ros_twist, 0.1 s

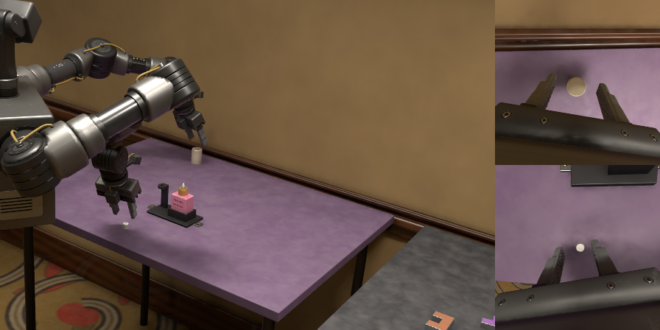R 360 34 53, 29 30 -91, 71 -70 0, 44. L 744 468 89, 44 14 -89, 29 -96 0, 66. Base. Camera -154 -1692 908, 42 83 -36, 90 -42 9

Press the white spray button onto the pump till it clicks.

right_twist: {linear: {x: 0.001, y: -0.003, z: -0.034}, angular: {x: 0.00, y: 0.00, z: 0.00}}
right_gripper: {position: 0.044}
left_twist: {linear: {x: 0.000, y: 0.000, z: 0.000}, angular: {x: 0.00, y: 0.00, z: 0.00}}
left_gripper: {position: 0.066}
cmd_vel: {linear: {x: 0.000, y: 0.000}, angular: {z: 0.00}}
